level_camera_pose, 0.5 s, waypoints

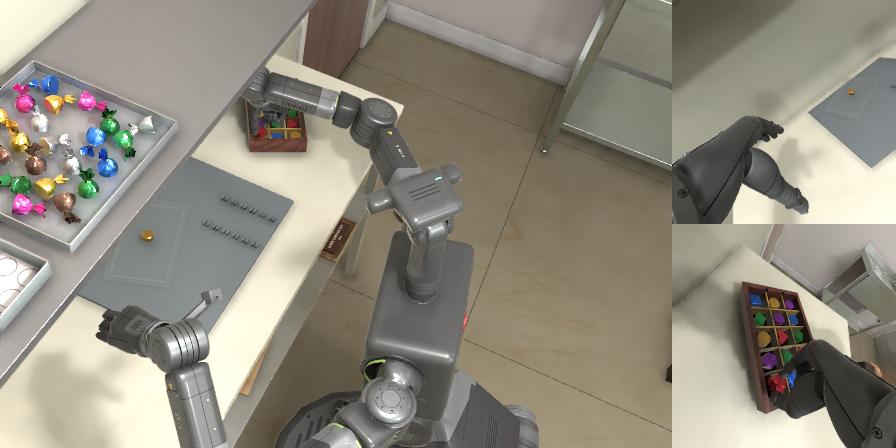R -2 1435 1461, -10 98 -14, 57 18 80, 11, tips 16 28 124, 15 64 126, 7 44 67, -10 41 59, -21 41 53. L -177 1228 692, -1 98 18, 83 11 -55, 96, tips 15 12 123, 21 -106 124, 4 -106 125, -13 -107 122, -28 -104 102. Base. Camera 1495, 11 77 62, 99 -13 0
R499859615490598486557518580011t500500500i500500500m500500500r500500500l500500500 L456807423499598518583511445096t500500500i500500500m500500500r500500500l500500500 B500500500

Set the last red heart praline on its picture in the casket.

R499860615490598486557518580000t501506498i501494499 L456807423499598518583511446096
